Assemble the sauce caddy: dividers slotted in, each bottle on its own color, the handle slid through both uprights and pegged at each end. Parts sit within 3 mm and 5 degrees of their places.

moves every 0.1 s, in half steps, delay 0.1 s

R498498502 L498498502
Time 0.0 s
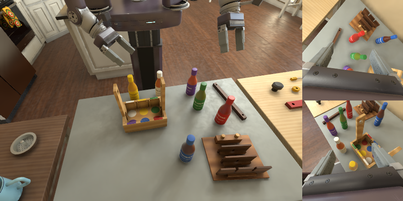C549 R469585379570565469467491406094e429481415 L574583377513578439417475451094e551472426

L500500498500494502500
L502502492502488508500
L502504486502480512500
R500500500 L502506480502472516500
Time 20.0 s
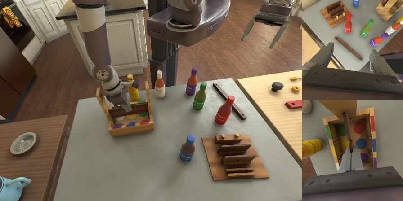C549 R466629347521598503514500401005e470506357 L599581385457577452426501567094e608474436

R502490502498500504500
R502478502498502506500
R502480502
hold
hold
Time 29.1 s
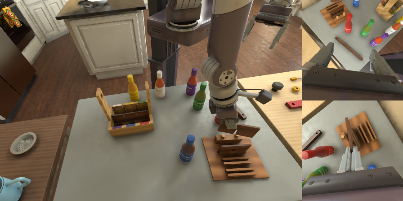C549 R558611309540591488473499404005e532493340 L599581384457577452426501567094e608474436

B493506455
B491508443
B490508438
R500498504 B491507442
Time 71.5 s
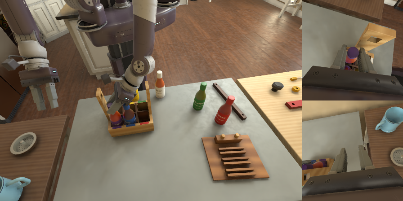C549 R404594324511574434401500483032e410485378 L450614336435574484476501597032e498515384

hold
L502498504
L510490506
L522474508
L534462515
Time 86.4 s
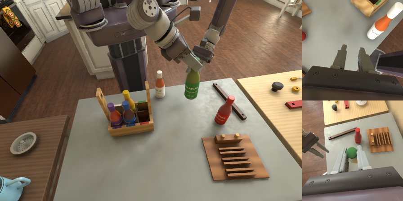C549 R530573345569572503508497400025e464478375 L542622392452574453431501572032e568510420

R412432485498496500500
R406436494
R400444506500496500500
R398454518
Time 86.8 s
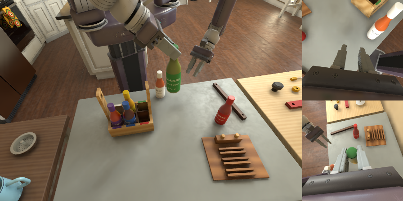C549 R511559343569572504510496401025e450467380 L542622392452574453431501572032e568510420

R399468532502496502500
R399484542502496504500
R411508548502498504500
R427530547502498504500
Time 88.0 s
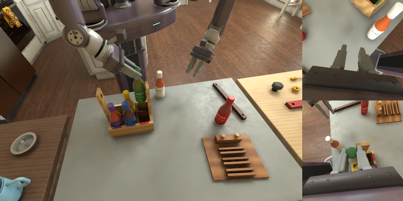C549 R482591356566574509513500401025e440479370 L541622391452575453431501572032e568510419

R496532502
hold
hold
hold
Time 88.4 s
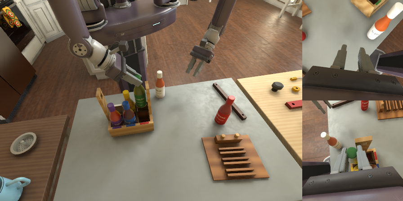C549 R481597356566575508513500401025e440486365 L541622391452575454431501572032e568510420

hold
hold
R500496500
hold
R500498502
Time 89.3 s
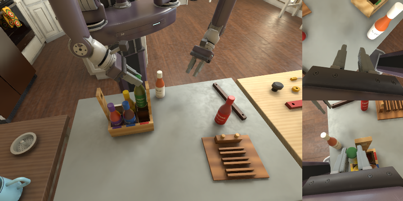C549 R482597355566575508513499401025e441486365 L541622392452575453431501572032e568510420

R498532500
R498538502
R498546502
R498554502
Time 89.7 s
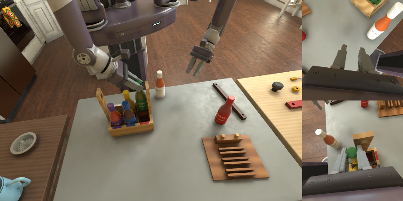C549 R482605355566575508513500401025e441493362 L541622391452575453431501572032e568510419

R498548502
R498538502
R498520502
R498506504500500500510
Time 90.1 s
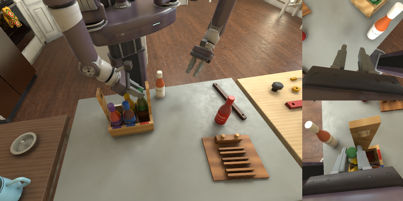C549 R482614355566575508513499401025e442503357 L541622391452575453431501572032e568510420

R498500502500500502507
hold
hold
hold
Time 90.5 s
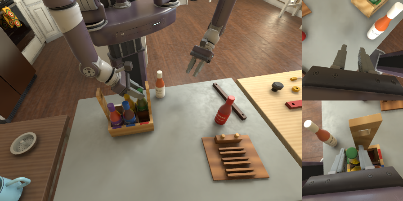C549 R482615355566575509513500401032e442503357 L541622392452575453431501572032e568510419

hold
hold
R498476502
R498450502
R500428502
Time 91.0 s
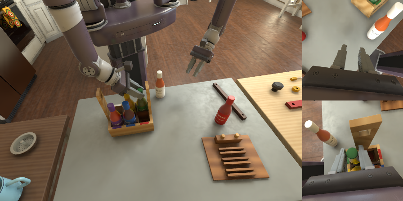C549 R481614355566575509513500401032e442502358 L541622391452575454431501572032e568510420

R502416504
R506424504
R516442500500500498524
R544460493500504498500
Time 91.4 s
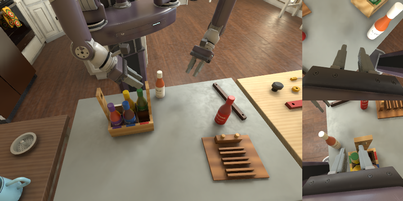C549 R482599355565575508513499401032e441487365 L541622392452575454431501572032e568510419

R572472489502506498500
R594484486502508496500
R604494486500510496500
R606500486500512496500
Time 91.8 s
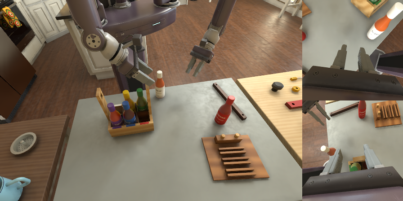C549 R496592353567574506509500400056e449483370 L541622391452575454431501572032e568510419

R606502484500512494500
R604506484498512494500
R604510484498512496500
R604512484500514496500
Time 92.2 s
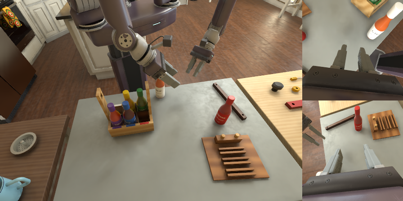C549 R519593350569573500500500400056e462487372 L542622392452575453431501572032e568510419

R606516482500514494500
R604518482498512494500
R602522484498512496500
R598528484498510496500
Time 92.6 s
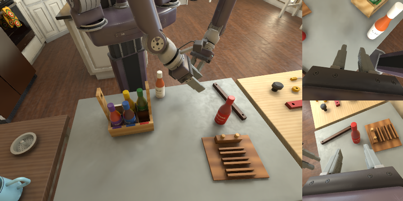C549 R542596346570571494492500400056e475496372 L542622392452575453431501572032e568510419

R590532484498510496500
R570534489
R544532493
R520518496498502498500
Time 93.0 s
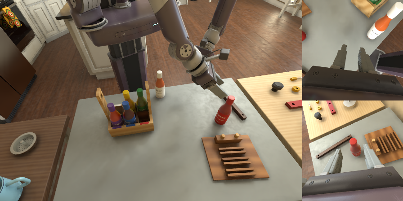C549 R561603343571570489485500401056e486507373 L542622392452575453431501572032e568510420

hold
R496500500
R496500500500500500500
hold
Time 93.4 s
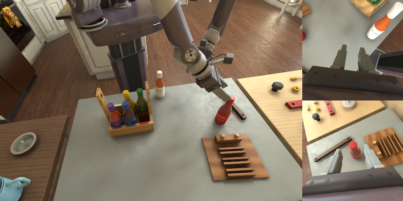C549 R564606342571569488485499401056e488510373 L542622392452575453431501572032e568510420

hold
hold
hold
hold
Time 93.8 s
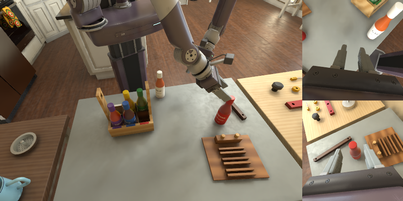C549 R564606342571569488485499401056e488511372 L542622392452574453431501572032e568510420

R494496502
hold
R496498500
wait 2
R508510500
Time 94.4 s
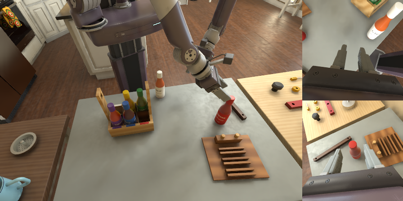C549 R563606342571569488485499401056e488510372 L542622392452574453431501572032e568510420

R518524498
R526538496
R532542493
R528540496
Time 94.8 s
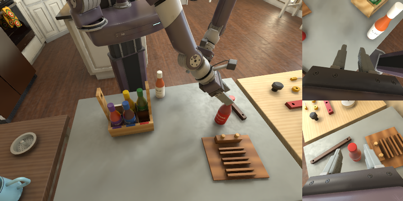C549 R568612341571570489485499401056e491516372 L542622392452575453431501572032e568510420

R520528498
R510512500
R502502500
hold
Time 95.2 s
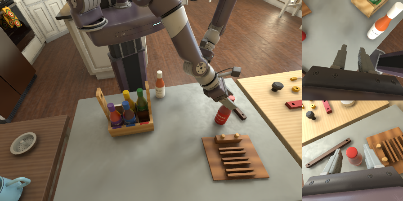C549 R573618341571570489485499401056e494524371 L542622392452575453431501572032e568510420

R496498500500500500460
R496498500500500500460
R496498502500500500460
R498498502500500500490
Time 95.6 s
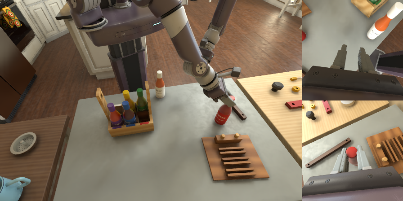C549 R572618340571570489485499401025e494524371 L542622392452574453431501572032e568510420

R498498502500500500490
R496498502500500500490
hold
hold
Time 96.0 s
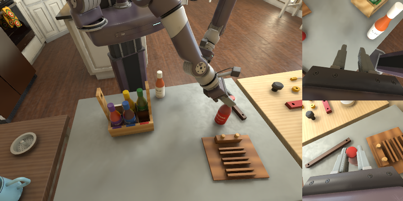C549 R572618341571570488485499401025e494524371 L542622392452574453431501572032e568510420

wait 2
R496480500
R490464494
R470452479498498500500
R443454463496496502500
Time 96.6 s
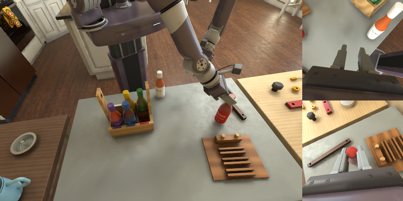C549 R571614340570570489485499401025e493520371 L542622392452574453431501572032e568510420

R421456451494496504500
R407464450494496506500
R399468454496494506500
R395472460496494504500
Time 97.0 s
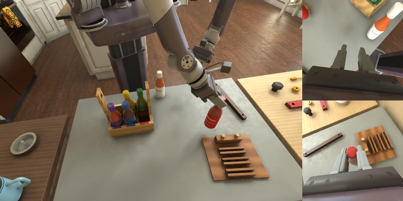C549 R554606330568572488488495401025e485510366 L542622392452574453431501572032e568510420

R393472468498494504500
R390474478498494504500
R390474488500492502500
R388474496500492502500
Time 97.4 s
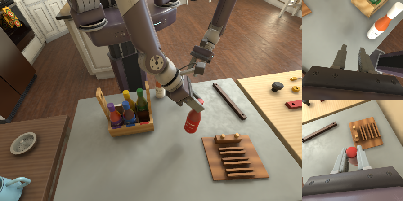C549 R531601324566574490492493401025e472500360 L542622392452574453431501572032e568510420

R388474506502494500500
R388474516502494500500
R392474528504494498500
R397476538504492496500
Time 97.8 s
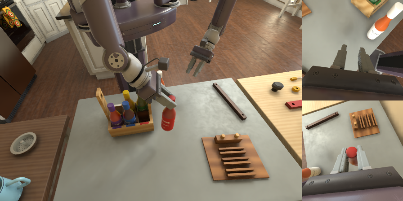C549 R508595325566575494497495400025e458492359 L541622392452574453431501572032e568510420

R401476550504492494500
R409480558504494494500
R429490555504496492500
R449506545504496494500e466506493
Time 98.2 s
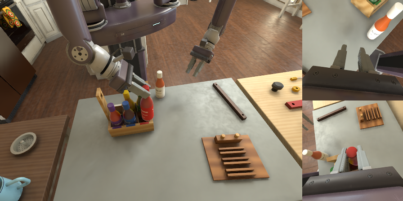C549 R488591336570572499501498400025e444486361 L541622392452574453431501572032e568510420

R472522526e484520480
R490532510502498498500
R498522504
R498506502
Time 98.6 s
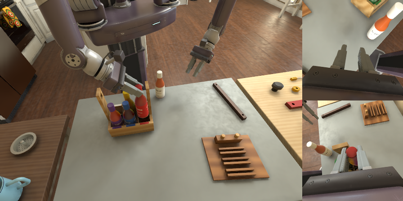C549 R483597340572570502503499400025e439489359 L541622391452575454431501572032e569510419

L498498504
hold
hold
hold
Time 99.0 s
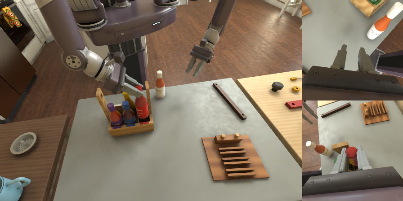C549 R483597340572570501503499400025e439490358 L541622392452575453431501572032e568510419

hold
R502498502
hold
hold
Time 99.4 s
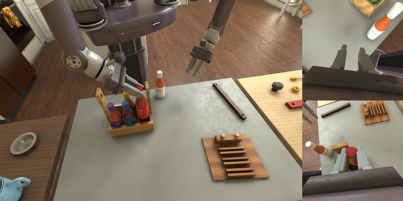C549 R484597340572570502503499400025e439490358 L541622391452575454431501572032e568510419

R498496502
hold
R498502502
R496512500
R496524500
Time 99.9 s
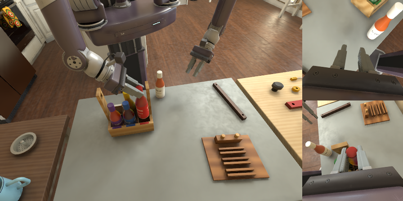C549 R484598340572570502503499400025e440490358 L541622392452575453431501572032e568510419

R496534500
R498544502
R498552502
R498552502
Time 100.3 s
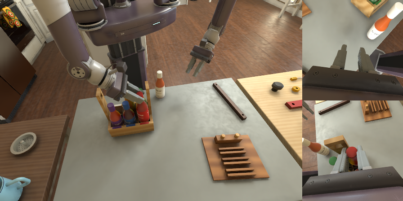C549 R483607340572570502503499400025e440497354 L541622392452575453431501572032e568510419

R498544504
R498528504
R498510502
R498500502500500500510
